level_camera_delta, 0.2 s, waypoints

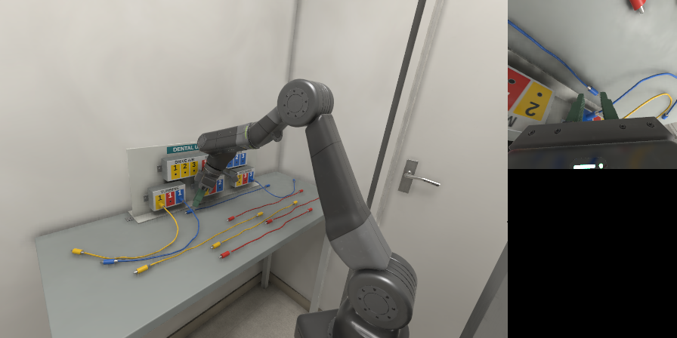R -183 398 776, -41 91 -7, 17 0 -99, 29. Base. Camera 1298, 2 31 95, 100 -8 0

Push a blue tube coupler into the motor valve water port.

R498505500500500500500 B500500500
